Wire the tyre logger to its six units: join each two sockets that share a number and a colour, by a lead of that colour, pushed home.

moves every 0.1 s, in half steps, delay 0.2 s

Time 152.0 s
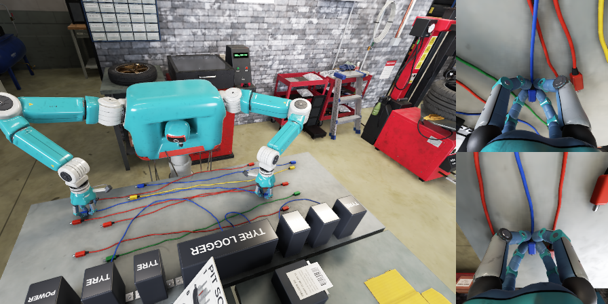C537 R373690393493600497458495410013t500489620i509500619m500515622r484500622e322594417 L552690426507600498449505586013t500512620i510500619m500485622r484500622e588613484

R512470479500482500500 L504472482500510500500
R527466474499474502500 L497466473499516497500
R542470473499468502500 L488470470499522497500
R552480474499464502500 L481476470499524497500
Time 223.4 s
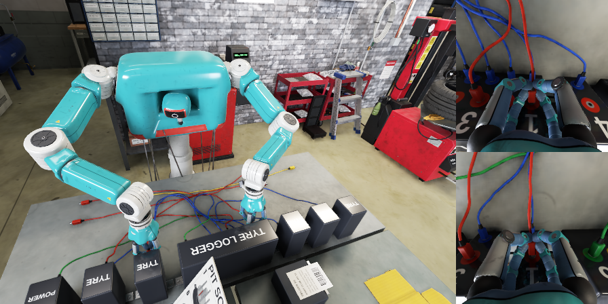C537 R448669344502600493589495455008t500494619i507500620m500515623r485500623e383600376 L532670374505599486537511592012t500510620i507500619m500485622r485500622e563612445

R508488471 L514494480m500541460r542500459
R506490479 L514494480492498497500
hold
hold
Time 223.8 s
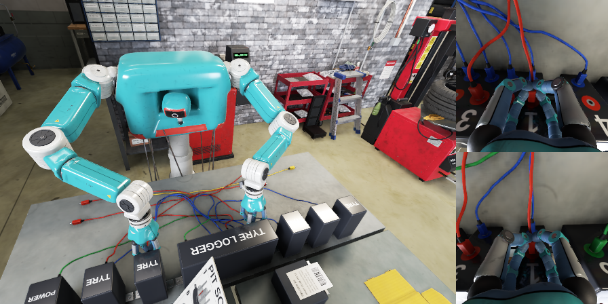C537 R448669342504599487589491455008t500493619i507500620m500515623r485500624e382600376 L532670373506598483537513592011t500509619i506500619m500485622r485500623e563613446

R502494490494500498500e492490497 L509494488
R499496497 L503496497e509496503
R499496502i484500490m500476485 L499498502
R497496503 L499498504
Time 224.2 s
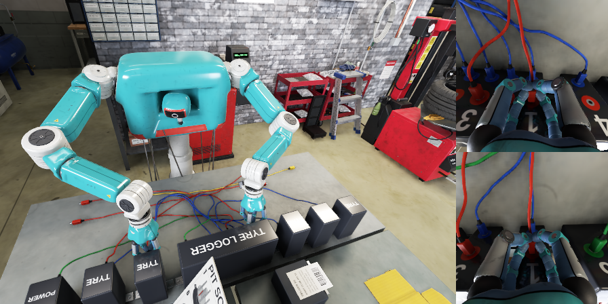C537 R448669342504599486589490456008t500494619i507500620m500515623r485500624e382599376 L532670373507598482537514592011t500509619i506500618m500485622r484500623e563613446

R497496503i484500489m500475484 Lt500476480i468500468m500540461r542500460
hold
L499496504
Rt500507496i485500490m500476485r525500485
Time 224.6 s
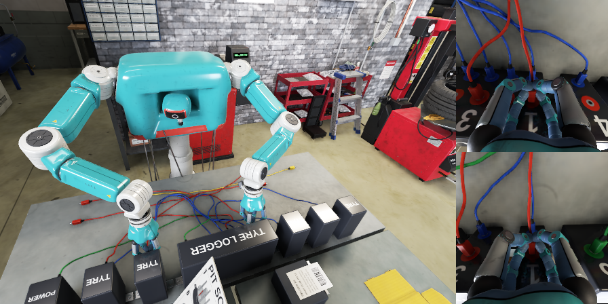C537 R448669343505599486589489456008t500494619i507500620m500515623r485500624e381599376 L532670373508598481536515592011t500509619i506500618m500485622r484500623e565612447

Ri486500490r524500485 Lt500477481i469500470m500540462r541500461
Rt500501499i493500495m500483490r517500490 Lt500484488i477500481m500532474r533500473
Rt500490503i506500501m500498497r502500497 Lt500501499i499500498m500511493r512500492
Rt500482504i516500503m500508499r492500499 Lt500514503i516500504m500492500r493500500
Rt500481505i519500504m500510500r491500500 Lt500516504i519500505m500489501r490500501
Rt500484503m500510500r491500500 L499496504t500516504i521500505m500489501r490500501
Rt500495501i507500501m500506500r495500500 Lt500507502i510500502
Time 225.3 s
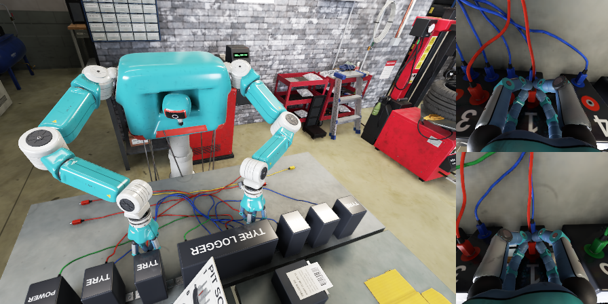C537 R448669343505599485589489456017t500487620i511500620m500517623r482500623e380599376 L532670373508598481536515592016t500513620i509500619m500484622r483500622e565613447

Ri502500500m500501500r498500500 Lt500501500i502500500m500498500r498500500
Rt500502500 Lt500498500
Lm500501500r501500500
Lm500501500
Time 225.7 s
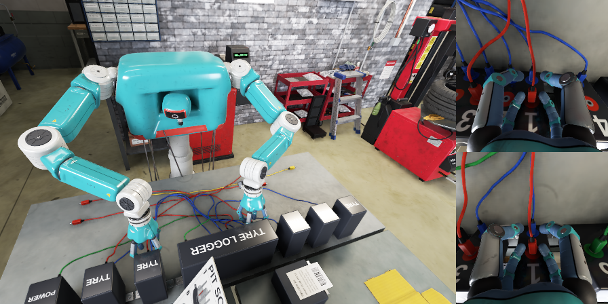C537 R448669343505599485589489456038t500474623i525500623m500525623r475500623e380599376 L532670374508598481536515592039t500526624i526500623m500474623r474500623e565613447

R500494504m500500501r501500500 L498494506
R497490509 L497488509
R491478520500508500500 L495476519500496500500
R480468531502516501500 L493466530502488501500
R463474536502524501500m500500499 L499472544502478501500
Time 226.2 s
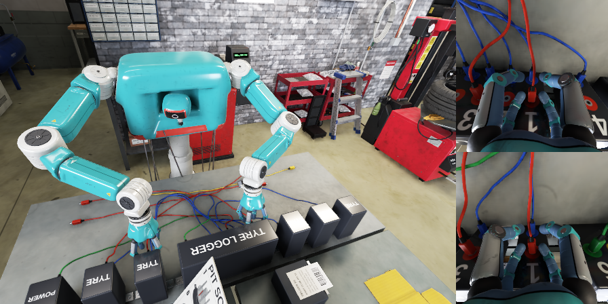C537 R448668343505599485589489456037t500475623i525500623m500525624r475500623e380598376 L531669374508598481536515592037t500525624i525500623m500475623r475500623e565612447

R448490538502532501500 L505486555504470501500
R437504537502536501500 L510498559504466501500
R436508536502536501500 L513506558503466503500
R436508534502536501500 L513510558503468503500
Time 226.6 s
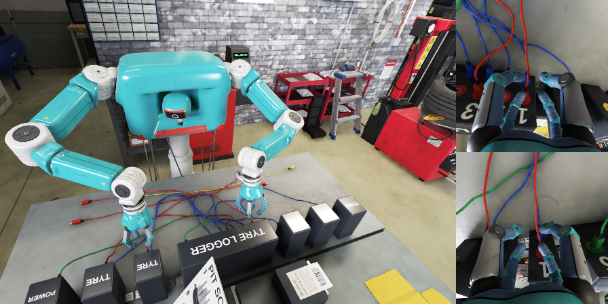C537 R441664350502599485580489441036t500475623i525500623m500525623r475500623e372597377 L531664383510598483522514596037t500525624i525500623m500475623r475500623e569612451

R436508534503538499500 L515510559503468503500
R434508533503538499500 L513508558502466501500
R434510533502536501500 L513508556502466501500
R436510534502536501500 L513508556503466503500
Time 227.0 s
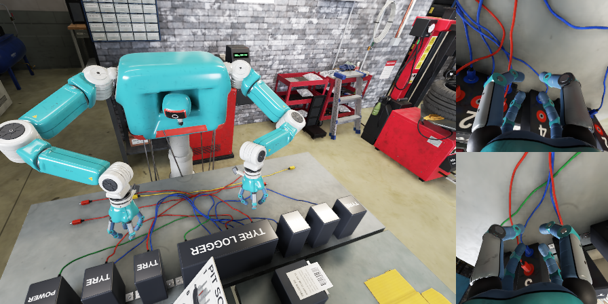C537 R427667358499599487561490421037t500475623i525500623m500525623r476500623e359597381 L534667395511599488498512599037t500525624i525500623m500475623r475500623e574616459

R436510534503536499500e450490526 L515510557503466503500
R436508534503536499500 L515510559503468503500
R436508534502536501500 L515508559501468503500
R436510534502536501500 L515510559501466503500
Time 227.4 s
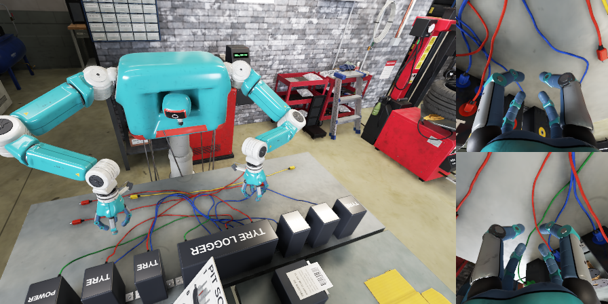C537 R413669365496599489537491408037t500475623i525500623m500525623r476500623e348596386 L537669407512599493472510595037t500525624i525500623m500475623r475500623e577620468

R436510534503536499500 L515510557500466504500
R434508533503536499500 L513510556500468504500
R436508534501536498500 L513508556501468503500
R436510534501536498500 L515508557501466503500e516500550
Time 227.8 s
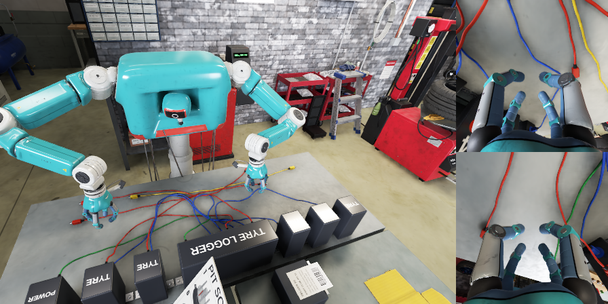C537 R399672372494599492511493401037t500475623i525500623m500525623r476500623e337594393 L541672420511599497449509586037t500525624i525500623m500475623r475500623e580622479

R436510534501536498500 L513510556500466504500
R437510532503536499500 L513510556500468504500
R440512531503536499500 L514512554501468503500
R450516526501530498500 L512516543501472503500
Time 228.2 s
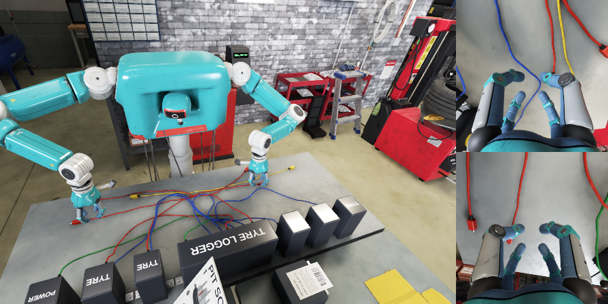C537 R385674379493600495484494402037t500475623i525500623m500525623r476500623e327590402 L544674432509600500429507570037t500525624i525500623m500475623r475500623e583623490

R466518517500522500500 L506520530499480502500
R484522509500514500500 L505522515499488502500
R492522504500508500500 L502520505500492500500
R497516501500504500500 L500514500500496500500
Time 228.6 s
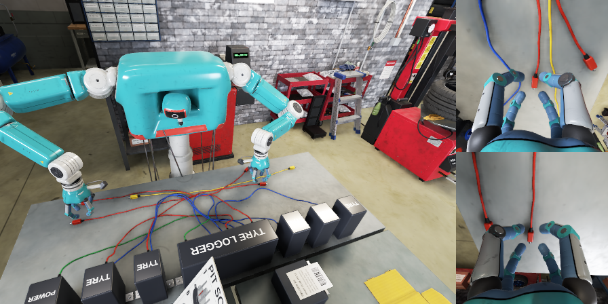C537 R375678384493600497463495407037t500475623i525500623m500525623r476500623e322586408 L546678441507600501416505555037t500525624i525500623m500475623r475500623e584623500

R500508500500502500500 L499508502
R502502501500502500500 L499502502
hold
hold
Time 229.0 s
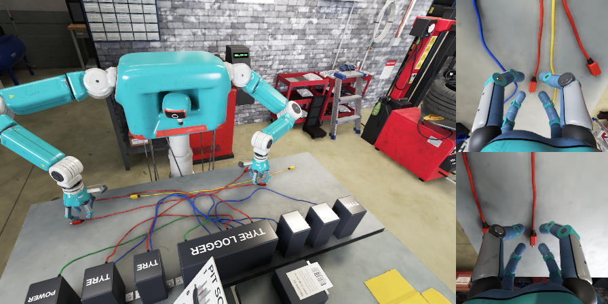C537 R374682385493600497459495409037t500475623i525500623m500525623r476500623e322589408 L546682441507600502415505552037t500525624i525500623m500475623r475500623e583625502

hold
hold
R491508495500498500500 L503504503500508500500
R484518490 L507512505500516500500
R488522493 L507514505500516500500
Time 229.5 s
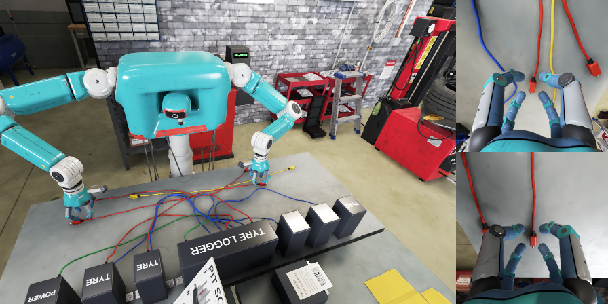C537 R374682385493600498458495409037t500475623i525500623m500525623r476500623e322589408 L546682442507600501415505552037t500525624i525500623m500475623r475500623e583625502

R493520495 L505514504500514500500
R498518499 L505518504500510500500
R500516500 L503522503500506500500
R500512500 L501520503500504500500
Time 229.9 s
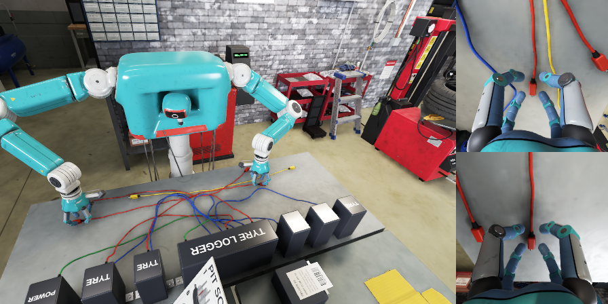C537 R372687383493600498459495409037t500475623i525500623m500525623r476500623e322591408 L548686442507600501421505562037t500525624i525500623m500475623r475500623e583624503

R500508500 L499516502
R499504502 L500510500
R499502502 L500504500
hold
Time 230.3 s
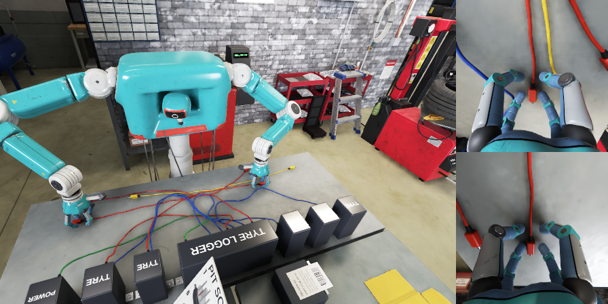C537 R372690383493600498459495409036t500475623i525500623m500525623r476500623e323593408 L548690443507600501423505563036t500525624i525500623m500475623r475500623e583625503

hold
R499498502t500508500i492500500m500492500r508500500 L498498499t500491500i492500500m500508500r509500500
Rt500512500i489500500m500489500r512500500 L496498499t500488500i488500500m500512500r512500500
Ri489500500m500489500 L496496499498498499500t500493500i491500500m500509500r509500500
R499496502t500506498i491500497m500492497r509500497 Lt500495498i493500497m500507497r508500497
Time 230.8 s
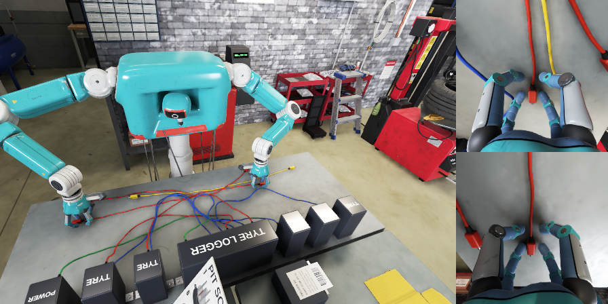C537 R372690383493600498459495409034t500477623i524500623m500524623r477500623e323593408 L548690443506600501423504564034t500523623i524500623m500476623r476500624e583626503

R499496502t500508494i487500492m500486492r515500491 Lt500490495i486500493m500516492r517500492
Rt500511493i483500489m500480488r520500487 Lt500485492i480500488m500523487r524500486
Rt500511494i484500490m500479488r522500487 Li483500491
Ri485500492r521500488
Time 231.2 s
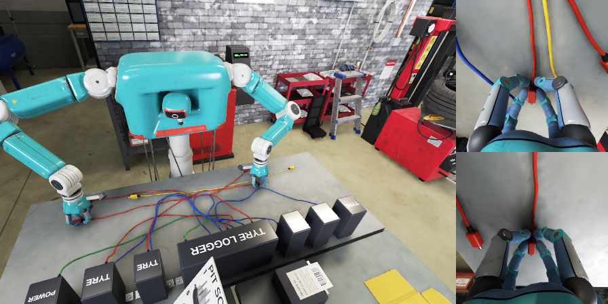C537 R372690383493600498459495409014t500489621i511500621m500516623r484500623e322593408 L547690442507600500422505563015t500512622i512500621m500484623r484500623e582626503

R500494500501498498500 L500494500i487500492
R502474494500494500500e500480496 L501478496500504500500
R507450488500490500500e501464492 L502458490501508498500
R521430482500482500500 L505440481501514498500
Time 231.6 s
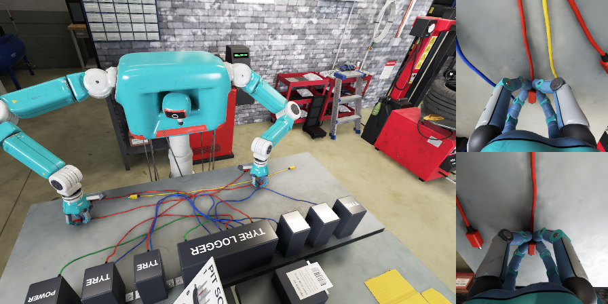C537 R372689383494600498459495409012t500491620i510500620m500516622r485500622e322593408 L547690442507600500422505563011t500509621i509500620m500484623r485500623e582626503

R540424483499474502500 L507430475500520500500
R565438490499468502500 L506442472500526500500
R586460498499464502500 L505462470501530498500
R599476502497464501500 L503474469501530498500
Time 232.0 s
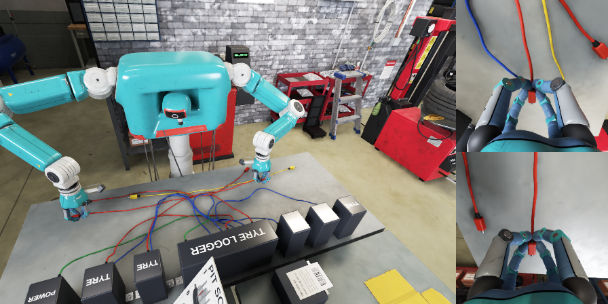C537 R376677380493600497471495404012t500491620i510500620m500516622r485500622e323586406 L548678438507600500429505570011t500509621i508500619m500484623r485500623e585621499

R603484504498464499500 L500480470501530498500
R605488505500464500500 L501486473499532497500
R604490506499464502500 L501488473499532497500
R604492506497464501500 L501488473499530497500
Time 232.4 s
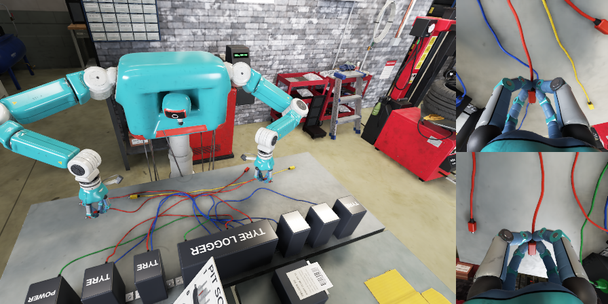C537 R397671380494600494498494400012t500491620i510500620m500516622r485500622e333593396 L549672432508600498446506584011t500509621i508500619m500484623r485500623e587618493

R604492506498466499500e594528454 L501490473500530500500
R604492506498466499500 L501490475500530500500
R605490509498464499500 L501490473499530497500
R605490509498464499500 L500492472499532497500
